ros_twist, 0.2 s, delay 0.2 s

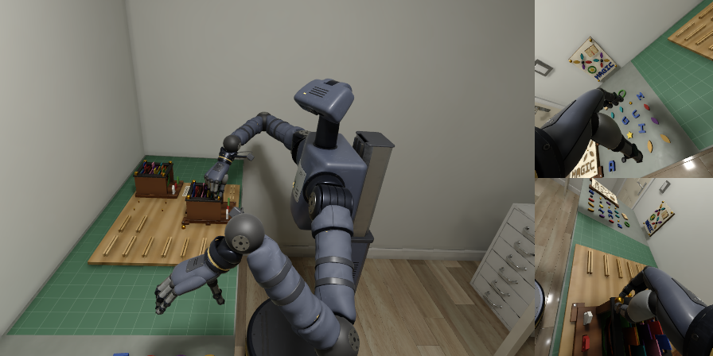R 414 -130 148, 4 6 -100, 49 87 7, 3, tips 16 33 124, 16 57 125, 7 45 63, -10 42 56, -22 41 51. L 407 455 246, 0 0 -100, -100 0 0, 96, tips 15 12 123, 21 -106 124, 4 -106 125, -13 -107 122, -28 -104 102. Base. Camera 306 902 784, -7 -88 -46, -100 4 7

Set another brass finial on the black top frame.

right_twist: {linear: {x: 0.000, y: 0.000, z: 0.000}, angular: {x: 0.00, y: 0.00, z: 0.00}}
right_gripper: {position: 0.004}
right_thumb: {thumb_x: -0.003, thumb_y: -0.044, thumb_z: 0.010}
right_index: {index_x: -0.005, index_y: 0.042, index_z: 0.011}
right_middle: {middle_x: 0.000, middle_y: 0.000, middle_z: 0.000}
right_ring: {ring_x: 0.005, ring_y: -0.006, ring_z: -0.002}
right_little: {little_x: 0.000, little_y: 0.000, little_z: 0.000}
left_twist: {linear: {x: 0.000, y: 0.000, z: 0.000}, angular: {x: 0.00, y: 0.00, z: 0.00}}
left_gripper: {position: 0.096}
left_thumb: {thumb_x: 0.000, thumb_y: 0.000, thumb_z: 0.000}
left_index: {index_x: 0.000, index_y: 0.000, index_z: 0.000}
left_middle: {middle_x: 0.000, middle_y: 0.000, middle_z: 0.000}
left_ring: {ring_x: 0.000, ring_y: 0.000, ring_z: 0.000}
left_little: {little_x: 0.000, little_y: 0.000, little_z: 0.000}
cmd_vel: {linear: {x: 0.000, y: 0.000}, angular: {z: 0.00}}
